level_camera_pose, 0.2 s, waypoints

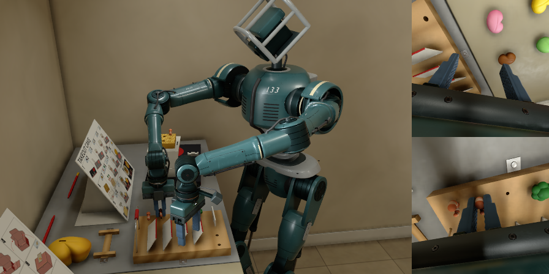R -179 783 1189, 1 100 0, 99 -1 10, 12. L -63 685 930, 0 100 0, -50 0 -87, 68. Base. Camera 836, -1 38 92, 100 2 0
R455696547501600500599499510012 L484671482500600500450500413068 B500500500

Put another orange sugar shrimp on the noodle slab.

R455688550500600500599500511011
